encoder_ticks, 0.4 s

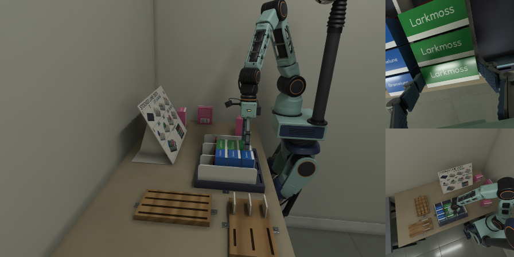R joints -18 20 38 126 -12 33 -116, 258 333 106, -1 14 -99, -1 -99 -14, 107. Torso joints 393. Base. Camera 365 1412 570, 10 -93 -35, -99 -11 2
1839,2273,2478,3481,1907,2423,732,107,393,0,0,2048

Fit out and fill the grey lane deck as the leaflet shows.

1831,2278,2473,3479,1899,2421,742,102,393,0,0,2048
